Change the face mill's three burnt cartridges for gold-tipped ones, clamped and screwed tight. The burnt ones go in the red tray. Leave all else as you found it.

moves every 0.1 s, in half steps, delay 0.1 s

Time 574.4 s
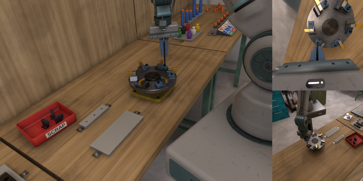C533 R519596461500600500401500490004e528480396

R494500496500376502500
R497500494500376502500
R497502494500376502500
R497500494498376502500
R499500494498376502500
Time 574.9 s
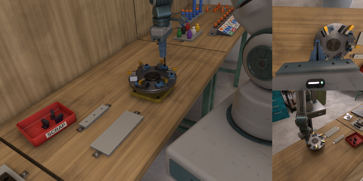C533 R518597460500600500464500407004e538478400

R500500494500378502500
R501500492500378502500e533496509
R503500492500376502500e535498509
R505500492500376502500e539500511
R506500495500376502500e543502514
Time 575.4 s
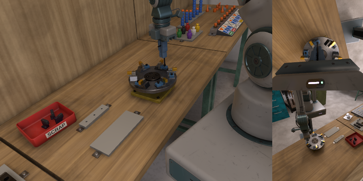C533 R518597458500600500567500426004e547477403

R506500497500384502500
R504500498500424502500
hold
hold
hold
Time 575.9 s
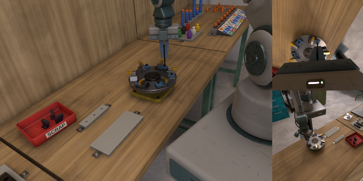C533 R520597458499600500599501483004e556477406

R500502500500500500500
hold
R500508500
R500512500
R500510500
hold
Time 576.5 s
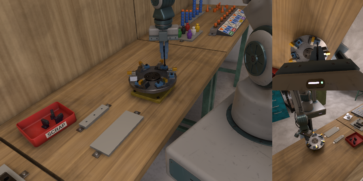C533 R520598458500600501599501483004e555478406

hold
R498506500498548498500
R494506501498598498500
R494506503500624498500
R496506506500626498500
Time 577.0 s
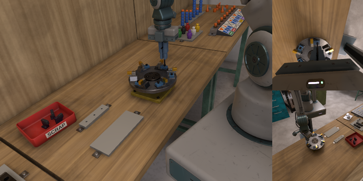C533 R519598458500600500583500444004e552478405

R496506506500626498500
R497506508500626498500
R499506508500626498500
R501506508500626498500
R503506508500626498500
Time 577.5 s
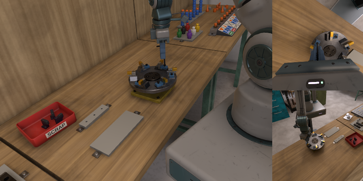C533 R518598459499600500487500401004e541478402

R503506506500626496500
R505506506502626496500e451510484
R506506504502626496500
R508506503502626498500
R508504501502626498500
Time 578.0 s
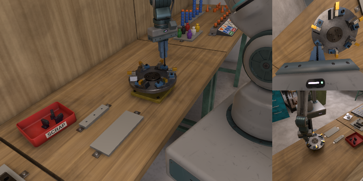C533 R519598461500600500406500467004e531480399

R508504501502626498500
R508504499500626496500
R506504497500626498500
R506504497502626496500
R504504494502626496500
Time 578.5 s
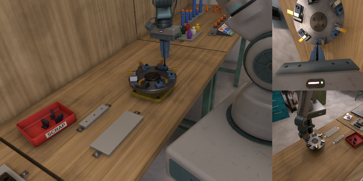C533 R520598460499600500428499569004e521482395

R502504494502626496500
R502504494502626498500
R500502494502626498500e448528480
R499502494502626498500
R497500494502618496500
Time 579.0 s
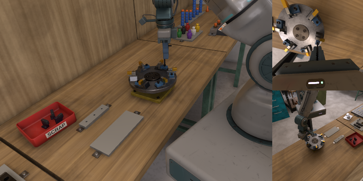C533 R520598458499600500530500596004e510487390

R498494498502576498500
R500486500500524500500
R502486502498456500500
R504494504498406500500
R501500506498380502500
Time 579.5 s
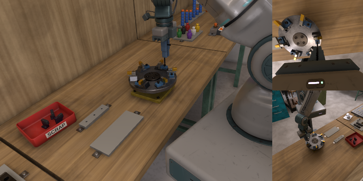C533 R520596458500600500550500586004e505489387

R501500508498376504500
R499500508498376502500
R499502508498376502500e539484517
R498502506498376502500e537486517
R498500506498378502500
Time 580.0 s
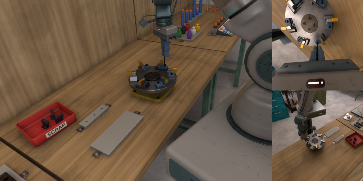C533 R520597460500600500446500584004e517483392

R494500503498376502500
R494500501498376502500
R494500501500376502500
R494500501498376504500
R492502497498376502500
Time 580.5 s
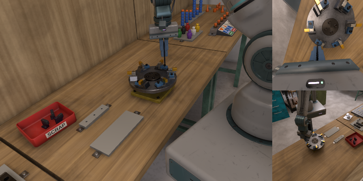C533 R519597461500600500401500490004e527480396

R492500497498376502500
R495500494500376502500e531494509
R497500494500376502500
R499502492500376502500
R499500494498376502500
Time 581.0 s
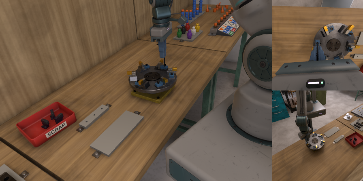C533 R518597460500600500464500407004e536478400

R500500494498376502500
R500500494500376502500
R503500492500378502500
R505498492500378502500
R506500495500376502500
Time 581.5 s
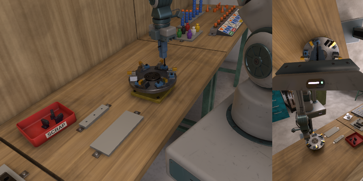C533 R518597458500600500567500426004e547477403

R506500497500384502500e537502513
R504500498498426502500
R502500500498470502500
R500500500500494500500
hold
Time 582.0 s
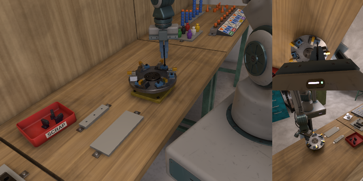C533 R520597458500600500599500483004e555478406

hold
hold
R502502500
R502508500
R500514500
hold
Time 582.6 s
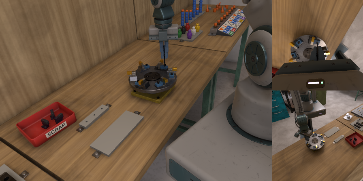C533 R520598458500600500599500483004e555478406

hold
R498506502500548500500
R496506502500598498500
R494506503500624498500
R496506506500626498500
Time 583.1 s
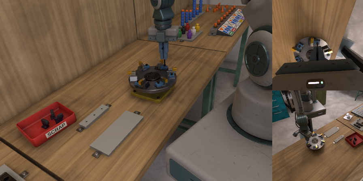C533 R519598458500600500588501453004e551478405

R498506506500626498500
R497506508500626498500
R499506508500626498500
R501506508500626498500
R503506508500626498500
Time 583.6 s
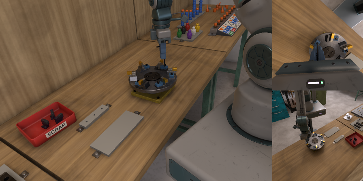C533 R518598459500600500498500400004e541478402

R505506506500626496500
R505506506502626496500e451512484
R508506505502626496500
R508506503502626498500
R508506503502626498500
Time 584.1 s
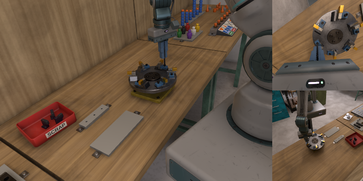C533 R518598461500600500410500456004e530480398

R508506501502626496500
R508504499500628496500
R508504497502628498500
R506504497502626498500
R504504494502626496500
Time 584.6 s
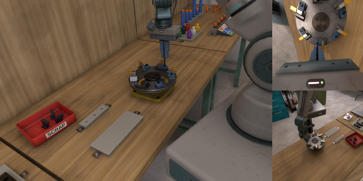C533 R520598460499600500421499561004e521483395

R504504494500626496500e446526479
R502504494502626496500
R500504494502626496500
R499504494502626496500
R498502496502618498500
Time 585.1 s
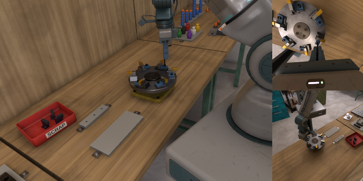C533 R520599459500600500519500598004e509488389

R498494498502578498500
R500486500500524498500
R502488502500458500500
R504494504500406502500
R503500506498382502500
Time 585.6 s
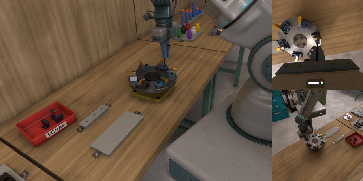C533 R520597458500600500558500581004e505490387

R501500508498376502500
R499500508498376502500e539480519
R497500508498376502500
R498502506498376502500
R496500506498376502500
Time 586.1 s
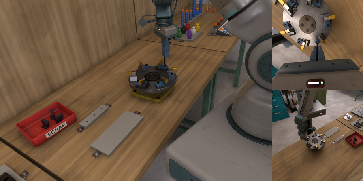C533 R520597460500600500456500590004e515484392

R496500504498376502500
R494500503498376502500
R494502501498376502500
R494500500498376502500
R494500498498376502500e533492511
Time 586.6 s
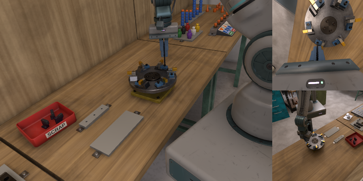C533 R519597461500600500400500501004e526480396

R492500495500376502500
R494500496500376502500
R497500494498376502500
R499500494498376502500
R499500494500376502500
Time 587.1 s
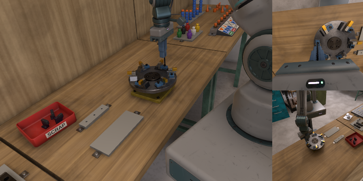C533 R518597460500600500454500411004e536478400

R501500492500378502500
R501500492500376502500
R502500494498376502500e535498513
R504500494498376502500
R504500494500376502500
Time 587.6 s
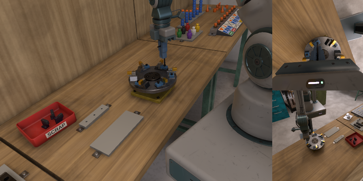C533 R518597458500600500559500419004e546477403

R506500497500384502500
R504500498500426502500
R502500498500470502500
hold
hold
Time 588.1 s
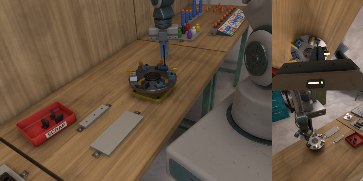C533 R520597458500600500599500484004e554478405

hold
R500502502
R500508500
R500512500
R500510500
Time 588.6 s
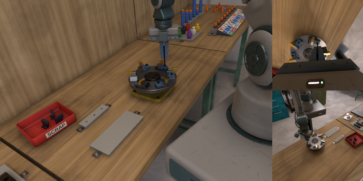C533 R520598458499600500599501484004e554478406

hold
hold
R498506502500548498500
R496506504500598498500
R494506505500624498500
R496506506500626498500
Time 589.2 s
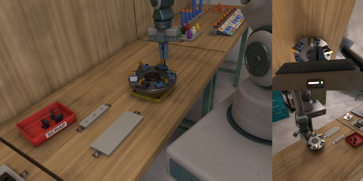C533 R519598458500600500588500453004e550478405

R495506508500626498500
R497506508500626498500
R499506508500626498500
R501506508502626498500
R503506508502626496500e449510486
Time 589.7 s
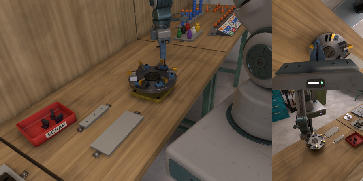C533 R518598459499600500498500400004e540478402

R503506508500626496500e449512486
R505506506500626496500
R507506507502626496500
R508506505502626496500
R508506503502626498500
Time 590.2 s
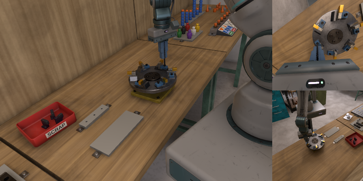C533 R518599461500600500410499457004e529480398

R508504501502626498500
R508504499502626496500
R506504499502624496500
R506504497502626496500
R504504496502626496500
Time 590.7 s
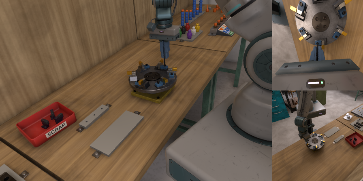C533 R520599460499600500421500561004e520483395

R504504494502626496500e448526480
R502504494502626496500
R500504494502626496500
R499502494502626496500
R498500496502618498500
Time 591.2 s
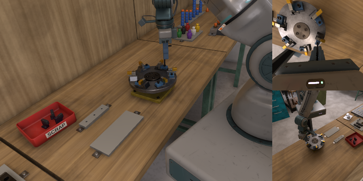C533 R520599459499600500519500598004e508489390

R498494498502576498500
R500486500502522498500
R502486504500456500500
R504494504498406502500
R503500506498382502500e539476517
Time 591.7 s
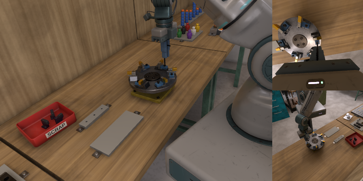C533 R520597458500600500558500581004e504490387

R501502508498378502500
R498500506498376502500
R500500506498376502500
R500500506498376502500
R496502506498376502500
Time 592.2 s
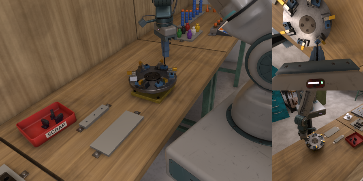C533 R520597460500600500456500590004e515484392

R494502505498376502500
R494500503498376502500e535488515
R494500501498376502500
R492500499498376502500
R494500498500376502500
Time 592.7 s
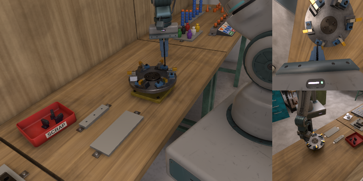C533 R519597461500600500400500501004e525481396

R494500496500376504500
R495500494498376502500
R496500496498376502500
R497502494498376502500e533496511
R499500492500376502500
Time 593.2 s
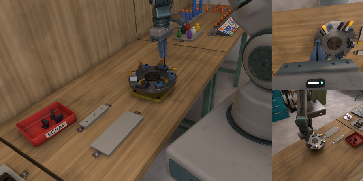C533 R518597460500600500454500411004e536478400

R501500492500376502500
R502498494500376502500
R504500494498376502500
R504500494500376502500
R504502494500378502500
